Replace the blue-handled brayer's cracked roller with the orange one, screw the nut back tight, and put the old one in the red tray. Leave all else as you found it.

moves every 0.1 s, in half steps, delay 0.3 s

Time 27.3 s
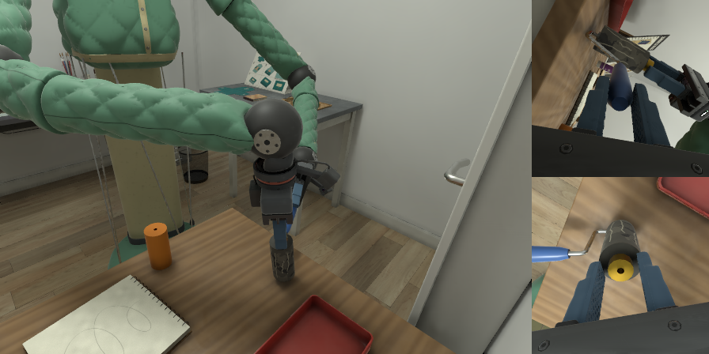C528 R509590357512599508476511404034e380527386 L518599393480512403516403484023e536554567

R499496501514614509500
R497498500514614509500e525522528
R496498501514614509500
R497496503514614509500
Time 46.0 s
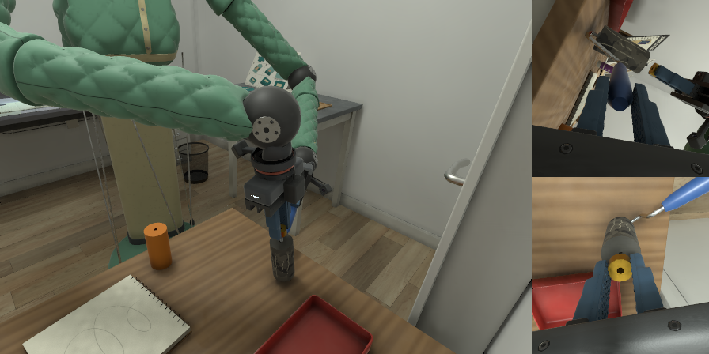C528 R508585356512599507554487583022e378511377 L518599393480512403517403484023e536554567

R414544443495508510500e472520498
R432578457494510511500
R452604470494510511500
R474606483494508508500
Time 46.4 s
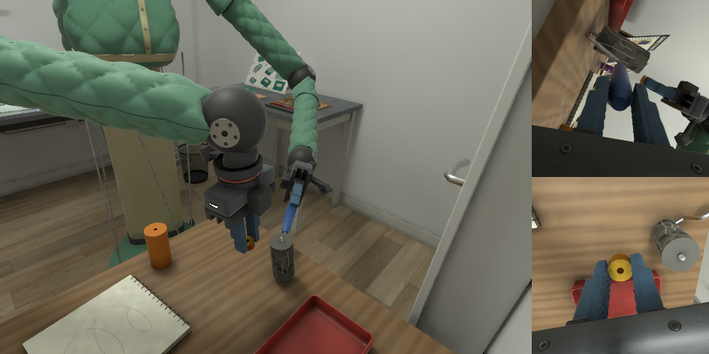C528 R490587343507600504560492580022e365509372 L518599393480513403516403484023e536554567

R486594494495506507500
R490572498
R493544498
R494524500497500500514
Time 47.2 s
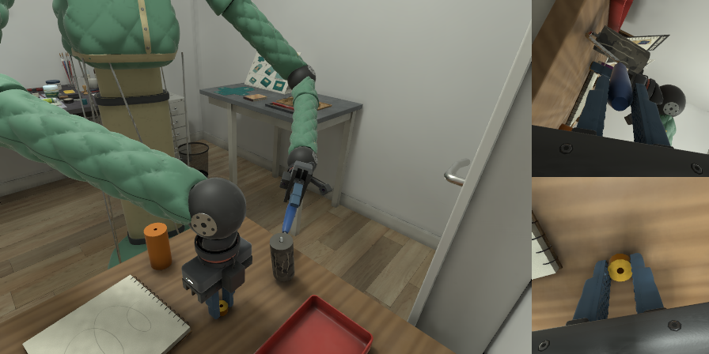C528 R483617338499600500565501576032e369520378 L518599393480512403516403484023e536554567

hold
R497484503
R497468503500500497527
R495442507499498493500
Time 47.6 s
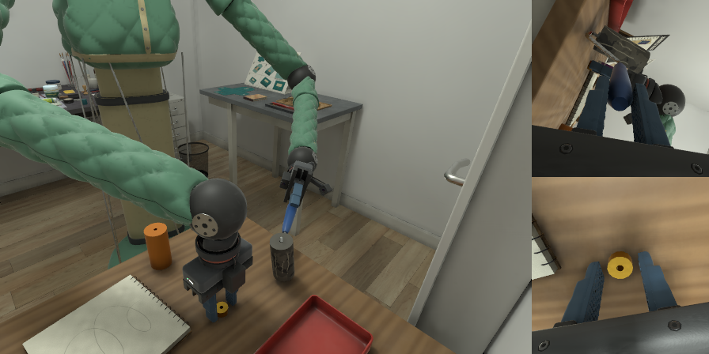C528 R483617338499600500565501576036e369520378 L518599393480512403517403484023e536554567

R495426515496494487500
R497424530493488471500e433496479
R496438544489484458500
R497454551488482454500
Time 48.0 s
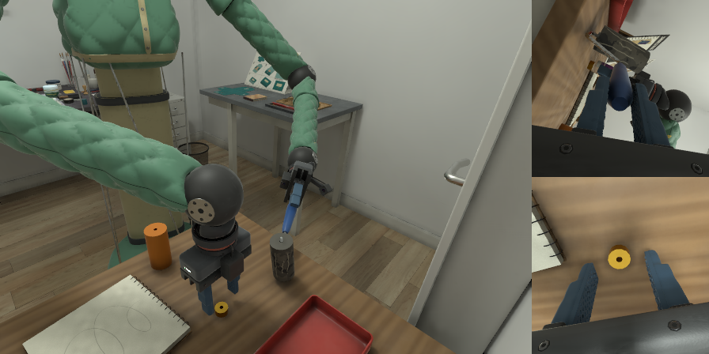C528 R483607340504600498564499577063e362516374 L518599393480512403516403484023e536554567

R506458554484482452500
R522472555484482452500
R538482552481482452500
R554490543481484452500
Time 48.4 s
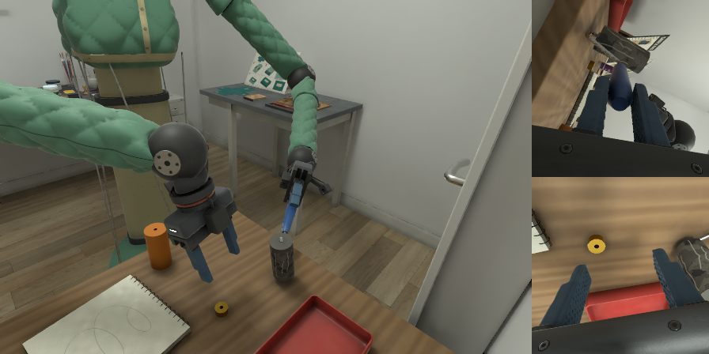C528 R483597348531595493553489584063e345518371 L518599393480512403516403484023e536554567

R563490532480484454500
R563490516480486456500
R558492507482490462500
R542494502486494472500
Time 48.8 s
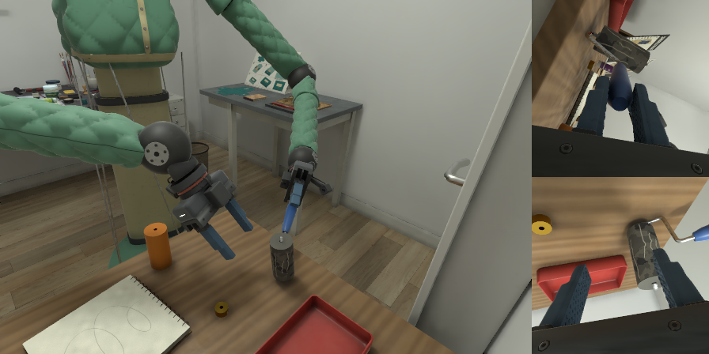C528 R494593358564575486536486592063e334528375 L518599393480512403517403484023e536553567

R525494501490496482500
R510496502493498490500
hold
hold
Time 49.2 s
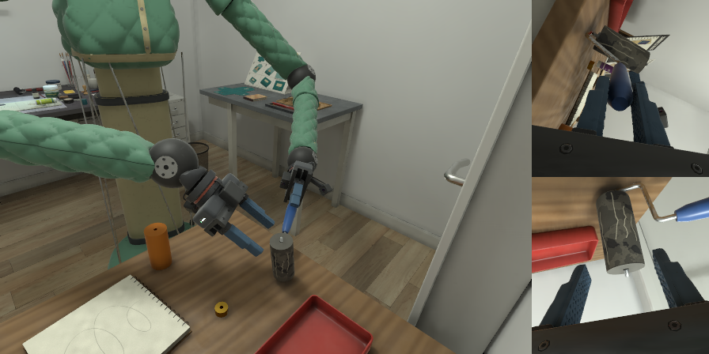C528 R503592359578560483529488595063e336534379 L518599393480512403516403484023e536553567

hold
hold
R499498501
hold
R499498501
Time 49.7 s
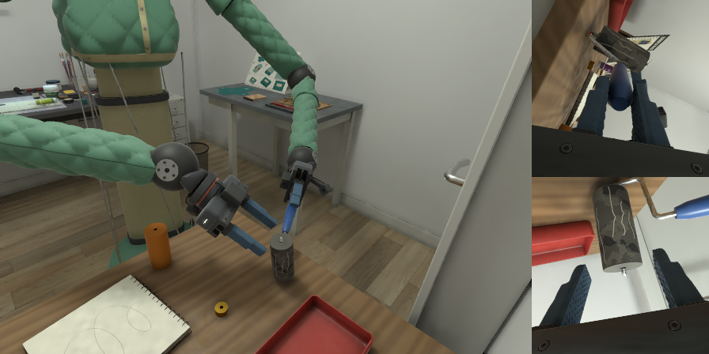C528 R504592359580558483528489595063e336536380 L518599393480512403516403484023e536554567

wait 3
R506504500500500500497
R517514498
R530524497
R536528495
R533526495
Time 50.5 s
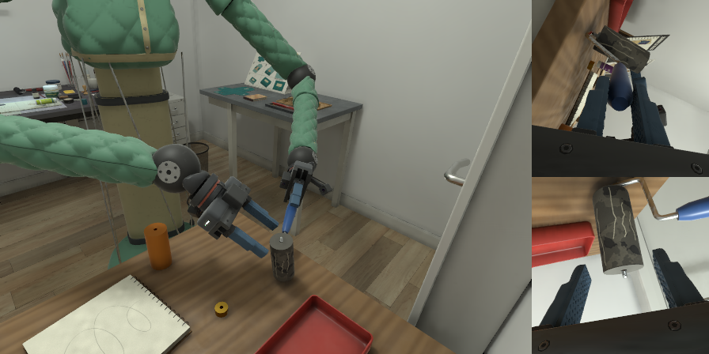C528 R506594358580558483528489595062e338537381 L518599393480512403516403484023e536553567

R523518496
R510506499500500500500
hold
hold
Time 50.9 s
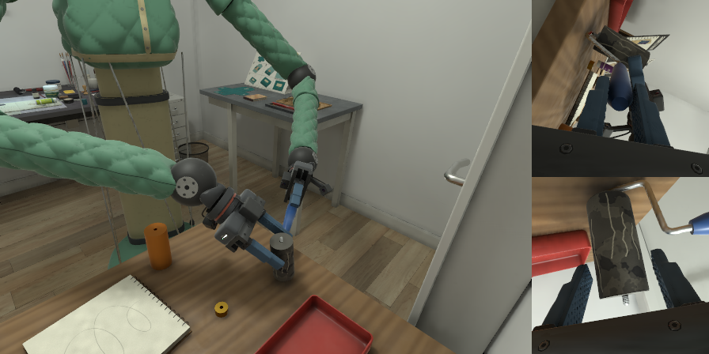C528 R513600357580558483528489595060e346538382 L518599393480512403517403484023e536553567

R496496501500500500460
R499496501500500500460
R499496501500500500460
R499496501500500500460
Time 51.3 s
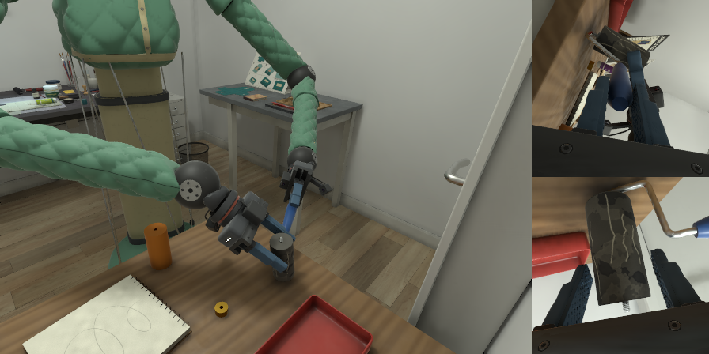C528 R513600357580558483528489595060e347537382 L518599393480512403516403484023e536554567

R497498503500500500490
R497498503500500500490
R497498503500500500490
hold
hold
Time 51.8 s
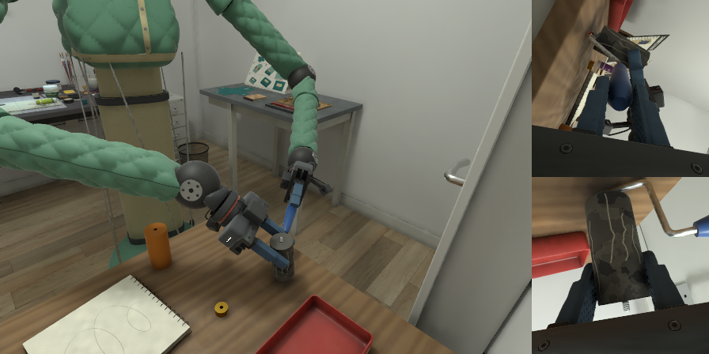C528 R514600357580558483528489595043e347537382 L518599393480512403516403484023e536553567

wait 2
R496484501
R494470500
R492444497
R489426497e494470481
R486406496
R486398496
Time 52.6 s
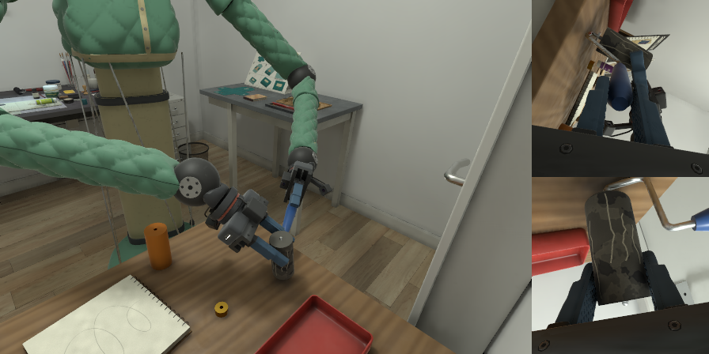C528 R513597356579558483528489595043e346535380 L518599392480512403517403484023e536553567

R486402494
R488414492506504497500
R494448484529524496500
R501486477551546494500
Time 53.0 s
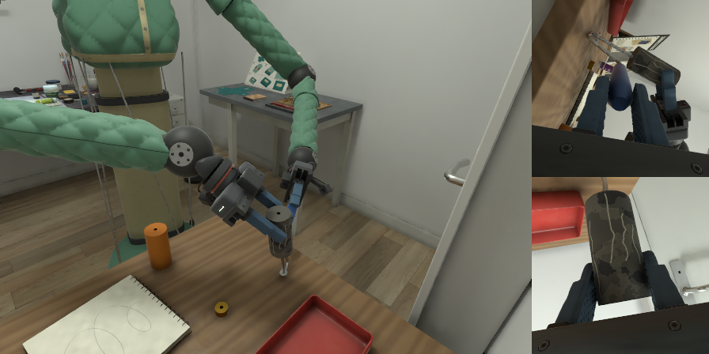C528 R511581355579558483528489595043e342529377 L518599393480512403516403484023e536553567

R506516471564562491500
R505530466570572488500
R505538466573578486500
R506536465573580483500
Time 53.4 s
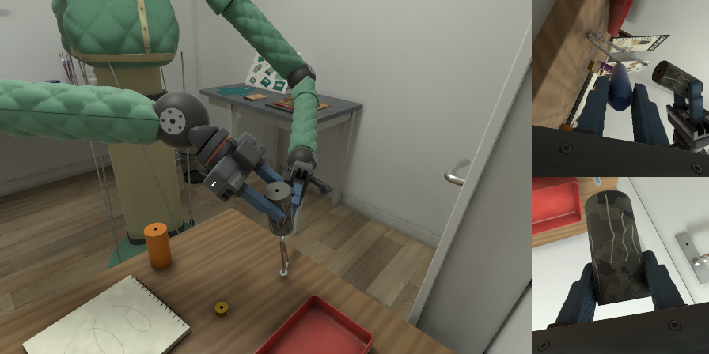C528 R511570351577561481547466581043e343533379 L518599393480512403516403484023e536553567

R506536465572580481500e565578576
R505536466569582481500
R505538466565582479500
R506536465564586475500
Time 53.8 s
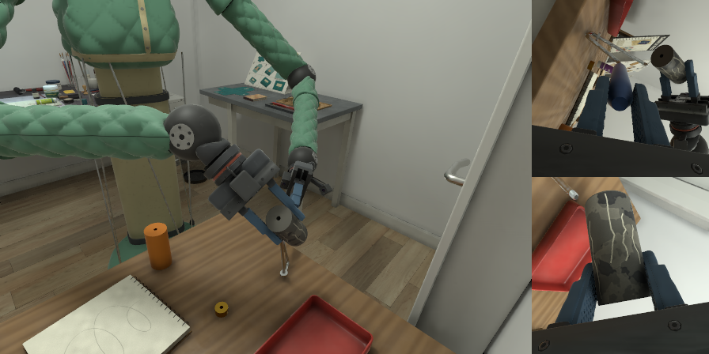C528 R512578343571565473571432519043e352549392 L518599393480512403516403484023e536553567

R506536465562586474500
R506534468558584475500e588530574
R505534469554580473500
R504532472550578472500e567500536
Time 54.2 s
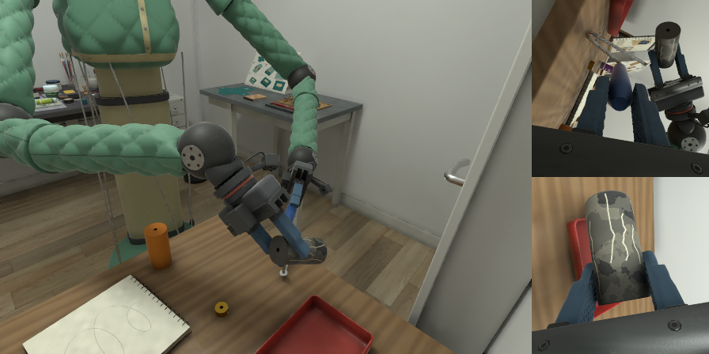C528 R514586336563570466548430447043e365560407 L518599393480512403517403484023e536553567

R504528472545576473500e540472488
R504526469543576473500e528454459
R503526470540572472500e525450456
R503526470540574470500e531448459
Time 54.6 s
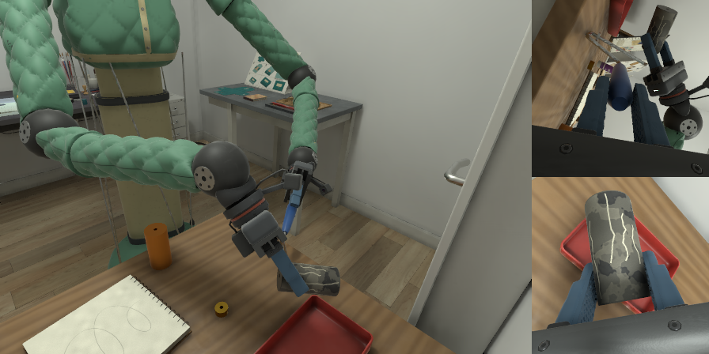C528 R516594329556573460494456411043e376562414 L518599393480512403517403484023e536553566

R503520476536566471500e534452469
R499514484524548479500e531464480
R498506491515530487500e528474489
R497500497
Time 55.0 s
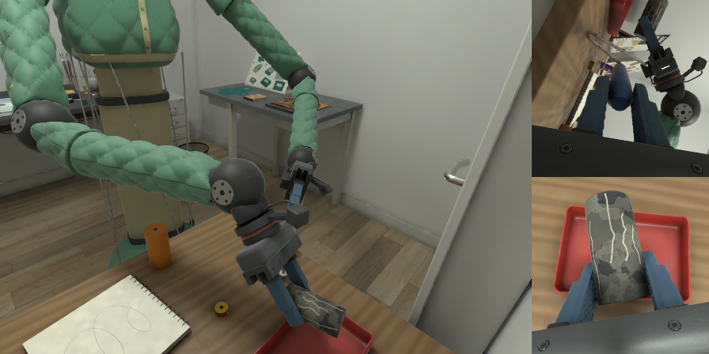C528 R517600323548575454442488420043e378554407 L518599392480512403516403484023e536554567

hold
hold
hold
hold
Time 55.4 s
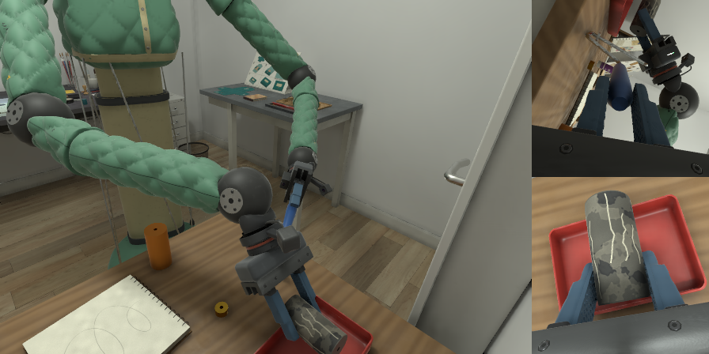C528 R518603321545576453428500431043e379552405 L518599393480512403517403484023e536554567

R501508501499496499500e522480488
R504522499499492499500e520468480
R503540495500490500500e523460474
R501550499501492499500e529460479
R499542499e530468489
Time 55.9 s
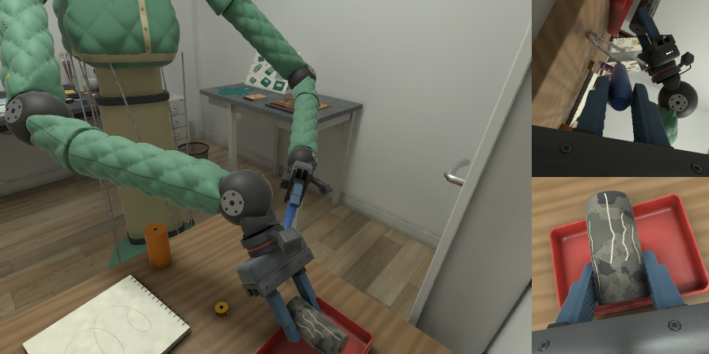C528 R519605321546575453429500429043e379550403 L518599393480512403516403484023e536553567

R497524500500498500519e529476496
R496508501e527486500
Re525490504
hold
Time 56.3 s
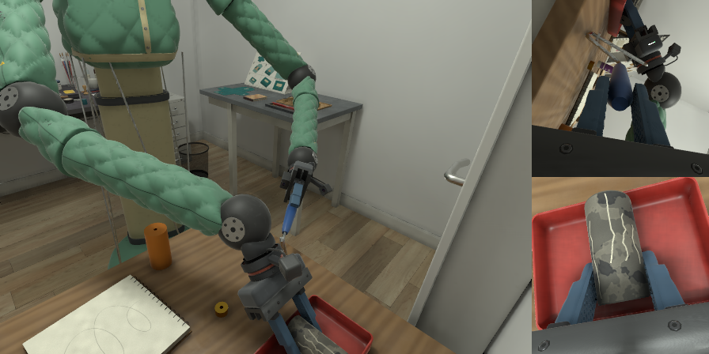C528 R519614320548575455432500427049e381545399 L518599392480512403517403484023e536553567

R497496503
hold
hold
hold
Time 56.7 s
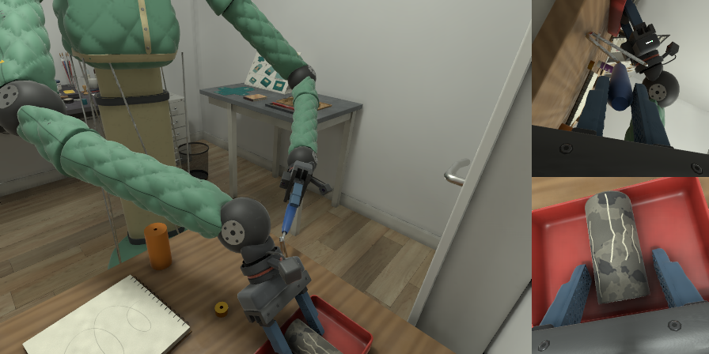C528 R519615320548576456432500426062e380545399 L518599393480512403516403484023e536553567

hold
hold
R497494503
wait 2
R496496501
hold
R496494501
R494484505
R491468508
R484442512
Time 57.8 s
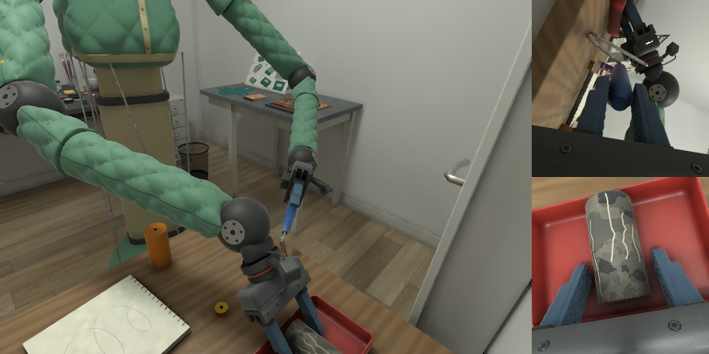C528 R519615320548576456432500426062e380545399 L518599393480512403516403484023e536554567

R481416517500500500497
R469396522500502500500
R460394530
R440406541503502500500
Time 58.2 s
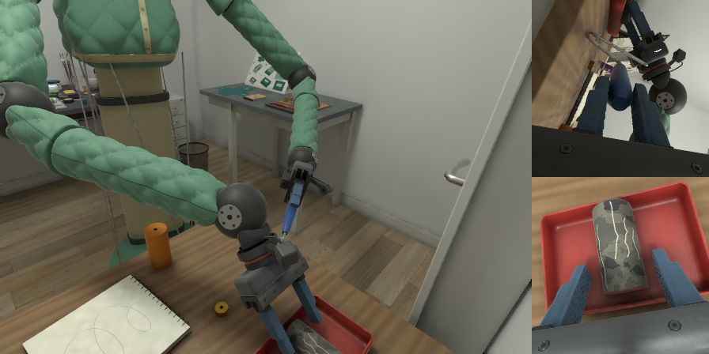C528 R516604322548575455432500427059e373545395 L518599392480512403516403484023e536554567

R425424551504502502500
R407456562503502503500
R401482567501502501500
R394498571501504501500
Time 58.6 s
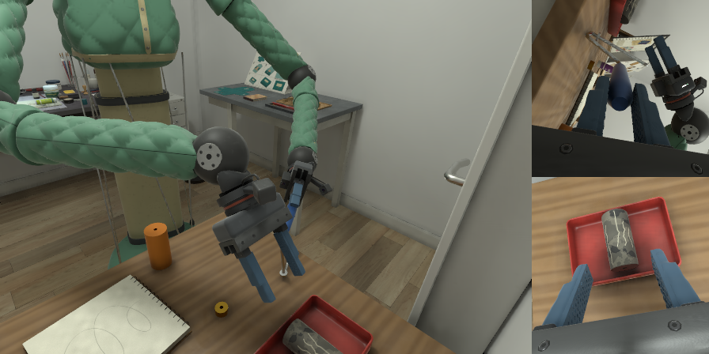C528 R507587329547576455431500428059e362545391 L518599393480512403516403484023e536554567

R397498571
R397500571503502503500
R396502569503502503500
R396502569503504503500
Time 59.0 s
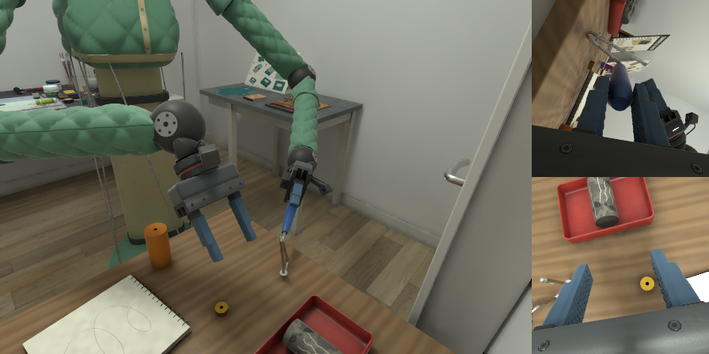C528 R485583344545577455429500429059e335552391 L518599393480512403516403484023e536553567

R396502569
R397502571504502502500e410504519
R399506570504502502500e411502521
R412524560e424506526
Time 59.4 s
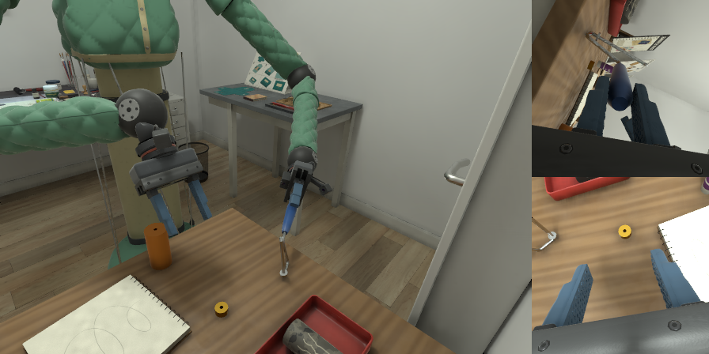C528 R466583357543578455428500431059e320555394 L518599393480512403516403484023e536553567

R429542547501502501500e442512528
R453542531501502501500
R475530517501502501500
R490516507
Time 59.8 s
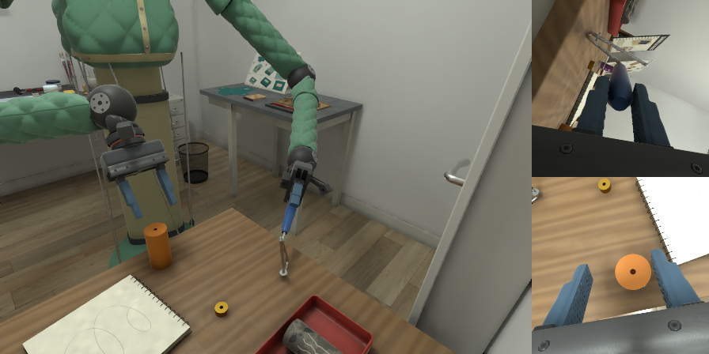C528 R446588371542579456427500432059e297556401 L518599393480512403516403484023e536553566

hold
R496498501
hold
hold
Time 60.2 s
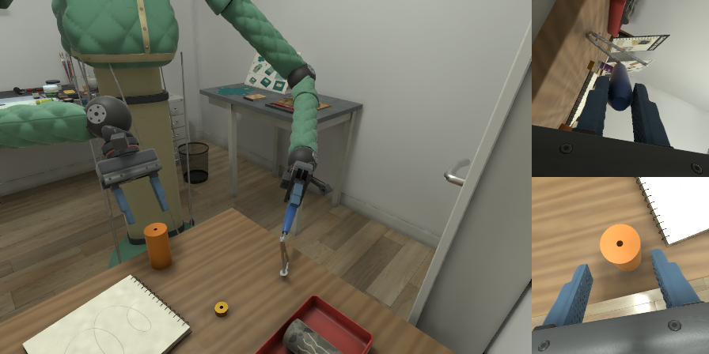C528 R443592373541580456426500432059e294558403 L518599392480512403517403484023e536553566

hold
R500498500
hold
hold
hold
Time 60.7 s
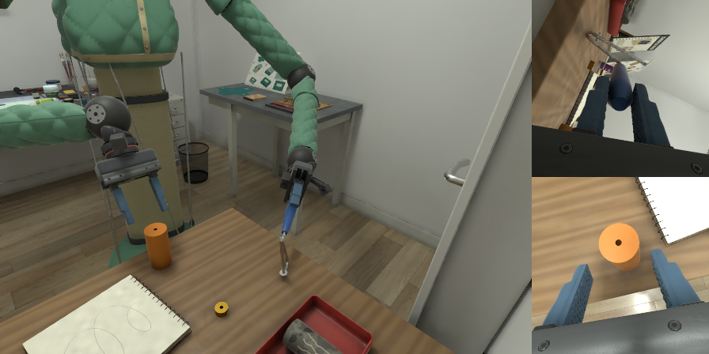C528 R442592373541580456426500432059e294558403 L518599393480512403516403484023e536553566

R499506496500500500496
R505514490
R511526482
R515536478
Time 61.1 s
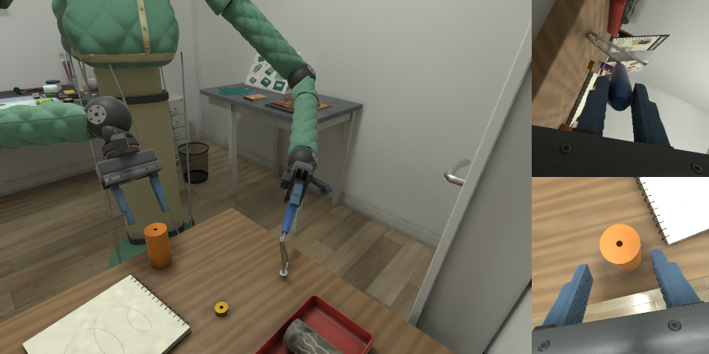C528 R443593372541580456426500432059e295558403 L518599393480512403516403484023e536553566

R517540477
R518538478
R515528484
R508518490
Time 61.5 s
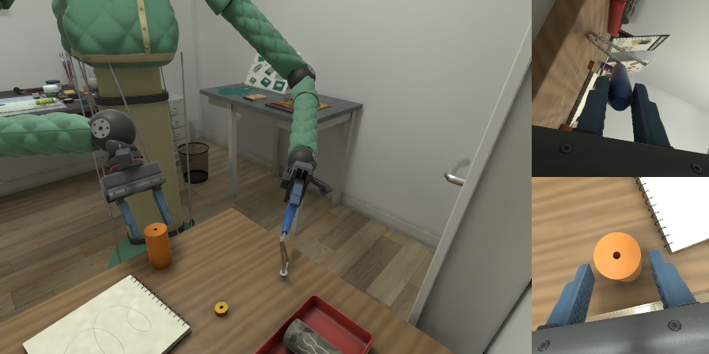C528 R446599369541580456426500432055e297559404 L518599393480512403517403484023e536553566

R502508496
hold
hold
R499496501499498499460
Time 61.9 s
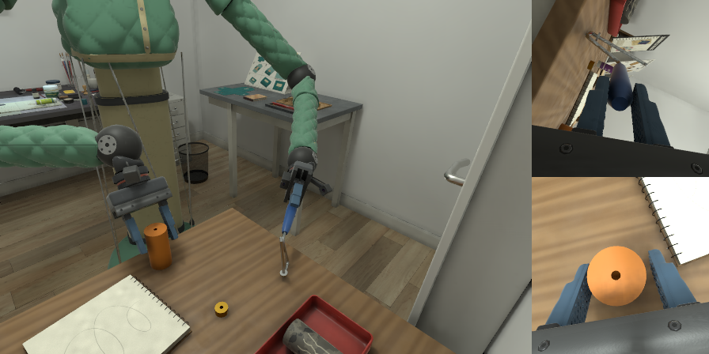C528 R449605365541580456426500432055e301561404 L518599393480512403517403484023e536553566

R499498501500498500460
R497498500500500500460
R497498500500500500490
R497498500500500500490
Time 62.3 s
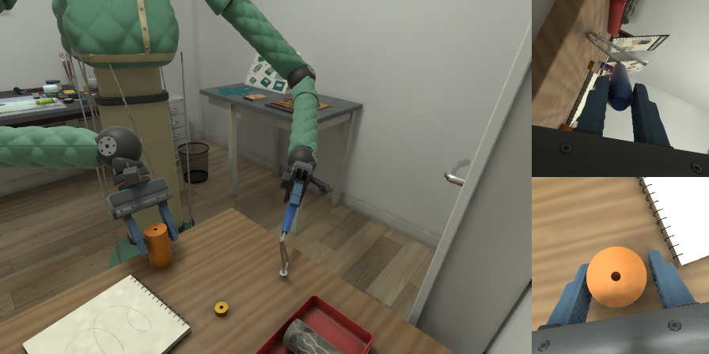C528 R449605365541580456427500432044e301561404 L518599393480512403517403484023e536553566

R497498500500500500490
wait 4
R497486503
R493470507500498500500
R485444519500492497500e484476479
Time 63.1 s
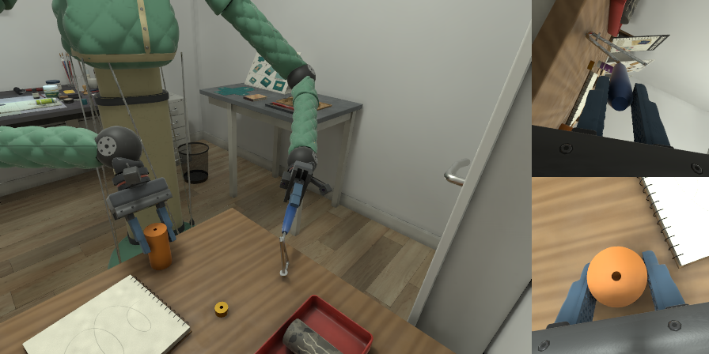C528 R449605365542580456427500432044e301561404 L518599393480512403516403484023e536553566

R484424527502484496500
R520422517504478496500
R565428498504476496500
R600442483503476495500
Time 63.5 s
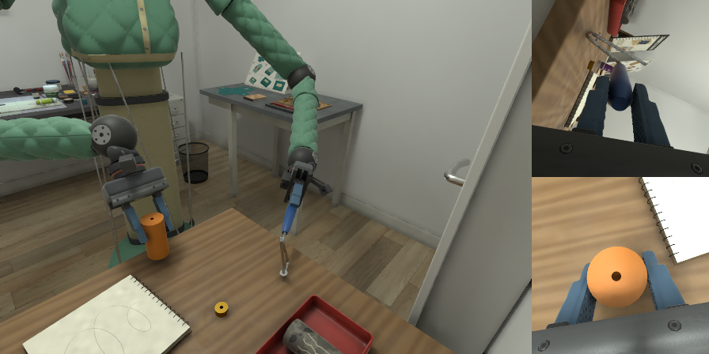C528 R447596369545579459431501428044e296557401 L518599392480512403517403484023e536554566

R610452476502476493500
R612456472502478493500
R611456471502478493500
R608458473502478493500e602468467
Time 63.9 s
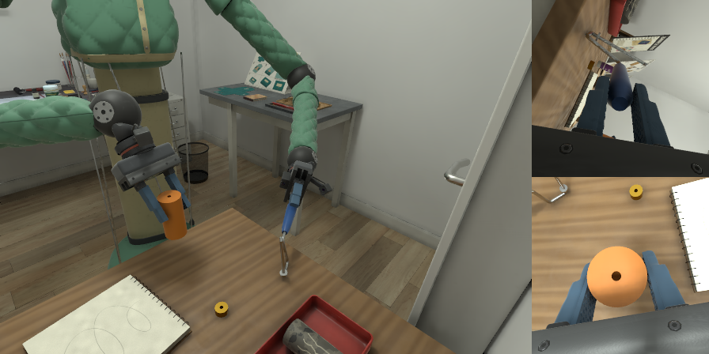C528 R465584366553579469444505417044e310552393 L518599392480512403517403484023e536553566

R610456473500478492500e605464470
R609456472500480492500
R608460473500480492500
R588474478499482493500
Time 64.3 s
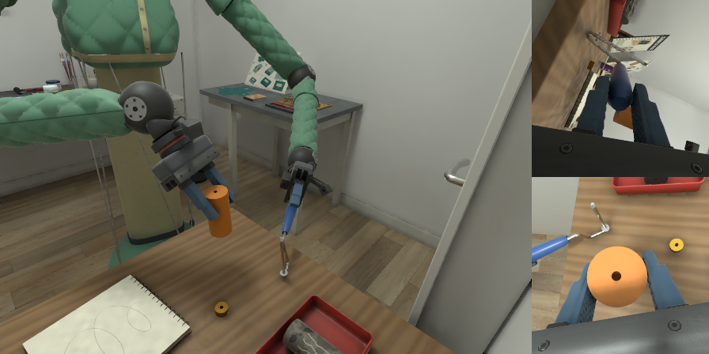C528 R485577361560577478456508410044e325548388 L518599392480512403516403484023e536554567

R569488484499486493500
R537506494
R514516498
R500514503500500500500
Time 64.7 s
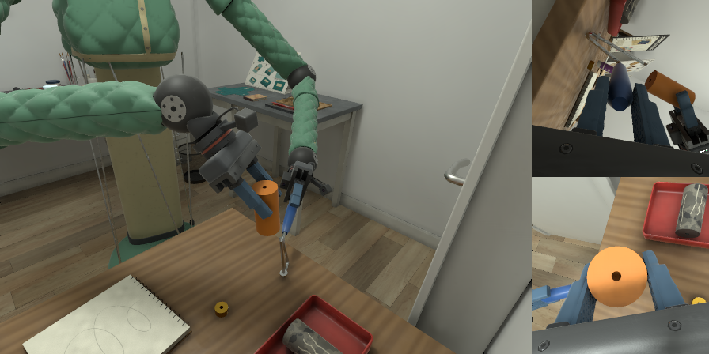C528 R508572355567574487471510405044e346541384 L518599392480512403517403484023e536553567

hold
hold
R497496500
hold
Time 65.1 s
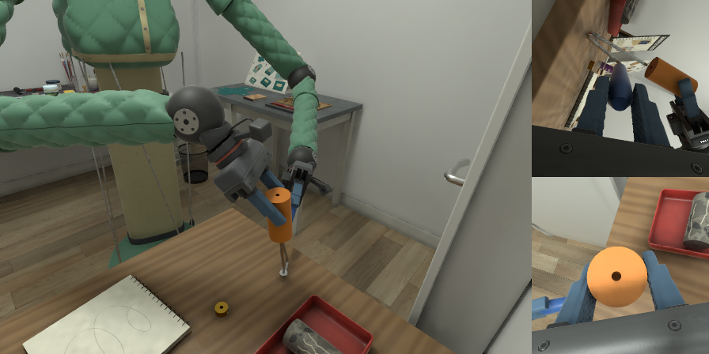C528 R510574355567573488471511405044e349541385 L518599393480512403516403484023e536553567

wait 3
R496496501
hold
R496496501
hold
hold
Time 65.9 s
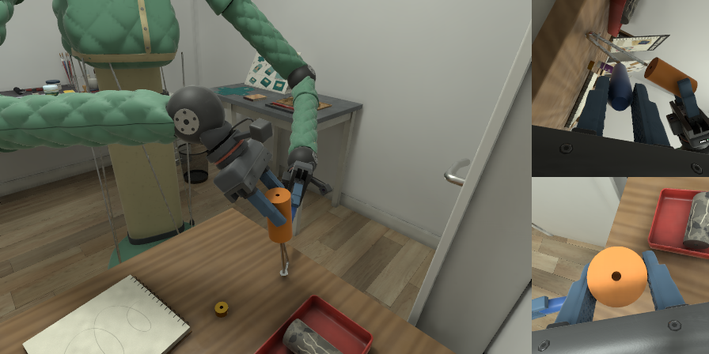C528 R510574355567573488471511405044e349541385 L518599393480512403516403484023e536553567

R497500503
R500506503
R500508503
R499506501500500497500
R497504503
R497504503
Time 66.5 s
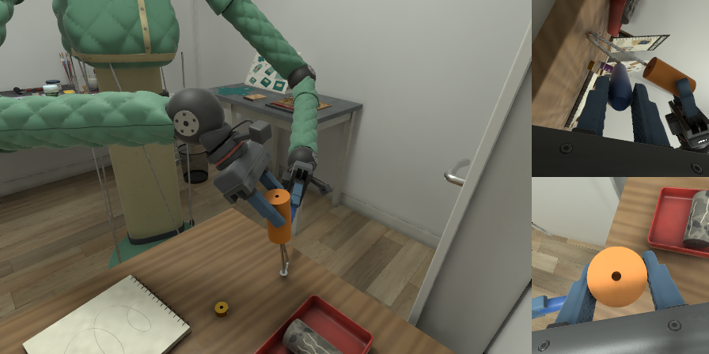C528 R510575355567573488471511405044e349542385 L518599393480512403516403484023e536553567

hold
hold
hold
hold
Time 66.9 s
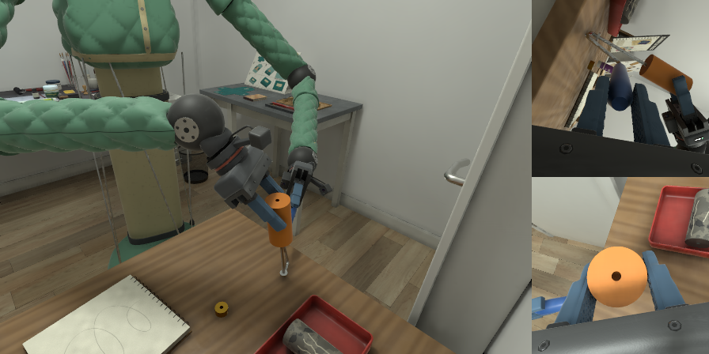C528 R511577355568573488471511405044e349543386 L518599393480512403516403484023e536553567

hold
R499506501500500500506
R500518503
R501534504
R503546506
R505558506
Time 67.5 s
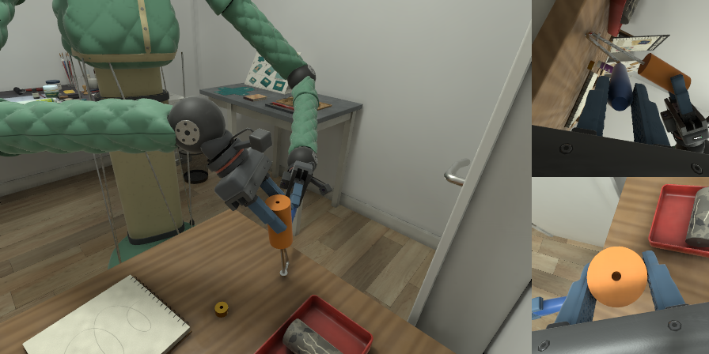C528 R511580355568573488471511405044e349544387 L518599393480512403516403484023e536553567

R505560506
R505560506
R503552506
R501536504
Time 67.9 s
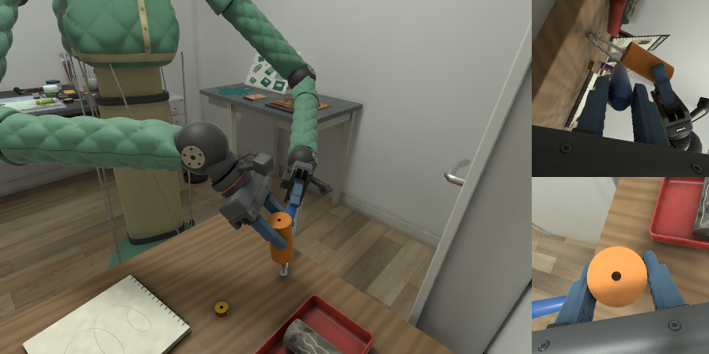C528 R513592356568573488472511405044e351548391 L518599393480512403516403484023e536553567

R500522503500500500518
R500508503
R497500503
hold
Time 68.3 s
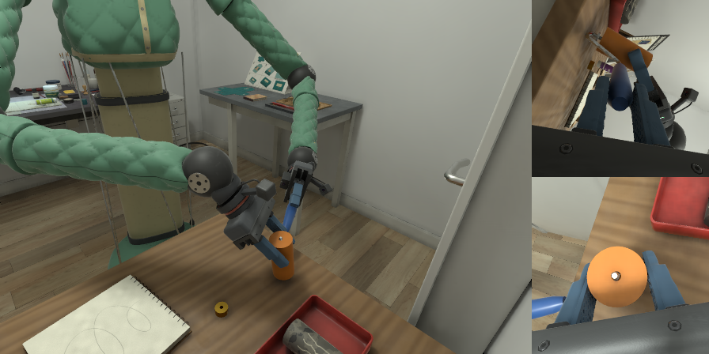C528 R513601357568573488471511405044e353550393 L518599392480512403516403484023e536553567

hold
hold
hold
hold
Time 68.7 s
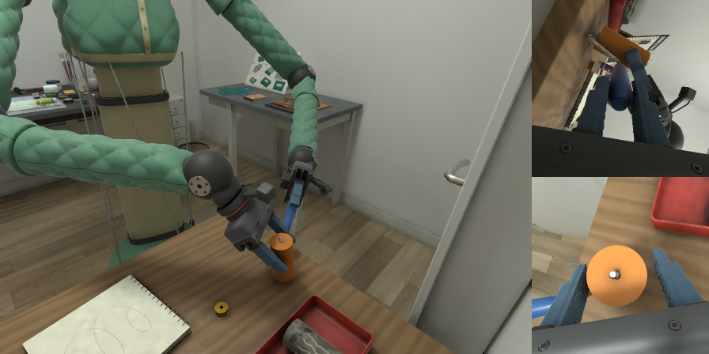C528 R513601357568573488471511405062e353551393 L518599393480512403516403484023e536553567

R500496503
hold
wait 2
R489488502
R477476504
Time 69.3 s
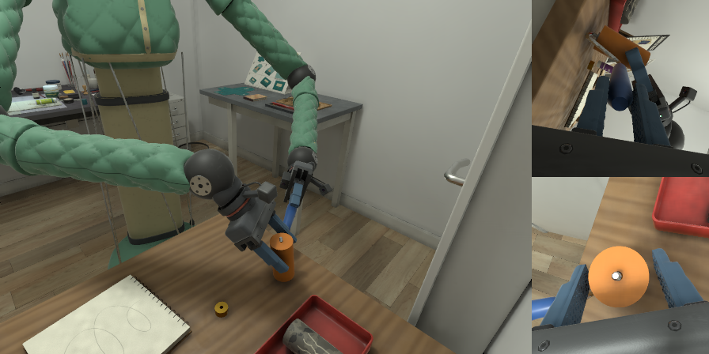C528 R514601357568573488472511405062e353551394 L518599393480512403516403484023e536553567

R459456508
R446442508497496503490
R439448501488484511500
R442468493476468521500
R456494481466450531500
